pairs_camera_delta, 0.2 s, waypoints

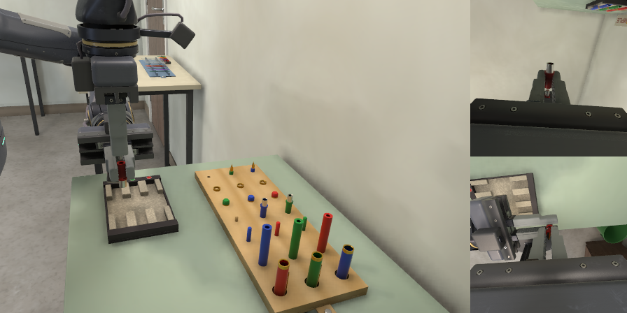R -157 -16 478, -6 90 43, 35 42 -84, 8. L -157 19 492, 35 43 -83, 93 -10 35, 10. Base. Camera 374, 6 -90 -43

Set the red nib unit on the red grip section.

R: position x=+1 y=+4 z=+1 rotation rx=+0.0 ry=+0.0 rz=-0.1 grip=-8 | L: grip=-10 | base forward=+0 left=+0 turn_left=+0.0
